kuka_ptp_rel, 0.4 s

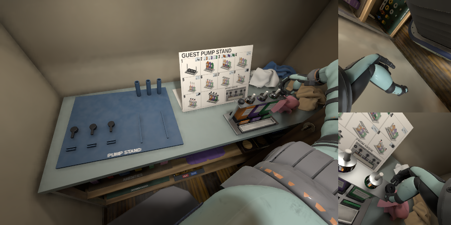R joints -14 62 61 68 93 -94 4, 226 -782 985, 0 1 -100, 89 -46 -1, 31, tips 13 18 104, 20 61 105, 5 61 105. L joints -37 9 -4 86 9 -43 3, 24 325 527, -48 23 -85, -86 5 50, 39, tips 13 -4 104, 12 -75 105, 6 -36 62. Torso joints 269. Base. Head -31 46. Camera 107 -44 1391, 52 -36 -77, -52 -85 5

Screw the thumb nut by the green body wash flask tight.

R: PTP_REL {A1 1.22, A2 0.88, A3 0.32, A4 -3.77, A5 3.98, A6 -1.88, A7 -7.60}
R: GRIP(30.5)
L: GRIP(39.2)
